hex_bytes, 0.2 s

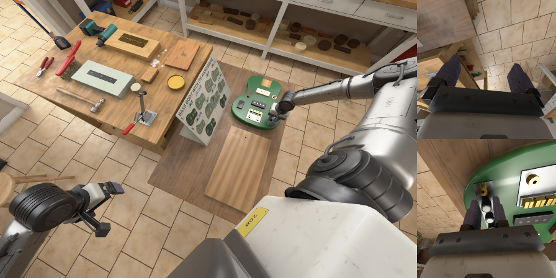R 386 738 402, 0 100 0, -92 0 40, 26. L -338 493 -32, 0 100 0, -75 0 -66, 94. Base. Camera 808, 0 94 34, 100 0 0

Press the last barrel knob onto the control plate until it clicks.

7FE80579B800800800B98800800800800800800000800800800
